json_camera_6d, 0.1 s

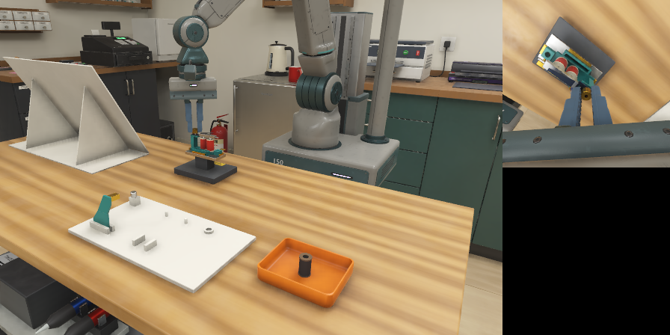R -142 -102 914, -1 93 36, -98 6 -18, 13. Base. Camera 353, 1 -93 -36
{"arm": {"position": [-0.142, -0.102, 0.914], "rotation": [0.186, 0.353, -0.917, -0.982, 0.056, -0.178], "gripper": 0.013}, "base": [0.000, 0.000, 0.000]}

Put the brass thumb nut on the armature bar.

{"arm": {"position": [-0.143, -0.103, 0.914], "rotation": [-0.288, 0.337, -0.896, -0.957, -0.114, 0.265], "gripper": 0.000}, "base": [0.000, 0.000, 0.000]}
